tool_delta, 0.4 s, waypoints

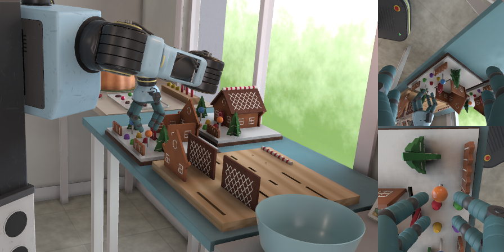R -109 446 1457, 2 100 1, -89 2 -46, 31, tips 19 -23 131, 19 24 131, -19 23 131, -19 -23 131. L -394 308 1635, 42 90 -14, 34 0 94, 112, tips 19 66 131, 19 -66 131, -19 -66 131, -19 66 131. Base. Camera 1352, 2 29 96, 100 -6 0

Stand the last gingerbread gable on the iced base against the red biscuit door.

R580503440499500500499i500500500m500500500r500500500 L500500500 B500500500
